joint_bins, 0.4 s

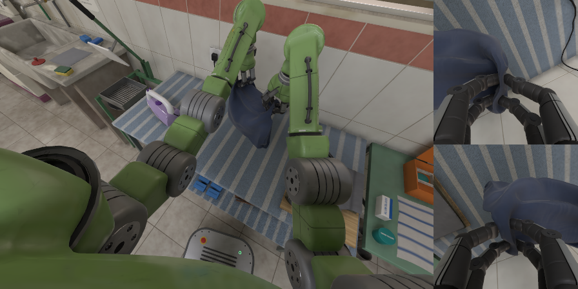R joints -16 18 89 16 55 -145 17, 597 -62 1109, 21 1 -98, 55 83 13, 0, tips 18 -5 144, 18 11 143, -18 16 145, -18 1 145. L joints -11 59 27 34 48 -137 -73, 728 88 1111, 23 1 -97, 68 71 17, 1, tips 19 3 143, 18 -14 143, -18 -22 146, -18 -6 143. Torso joints 707. Base. Camera 104 19 1541, 53 15 -83, 27 -96 0

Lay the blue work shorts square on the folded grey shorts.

121 146 120 118 123 133 147 0 128 128 128 128 128 128 128 128 128 128 128 128 132 169 87 114 108 160 88 0 128 128 128 128 128 128 128 128 128 128 128 128 128 128 128 128
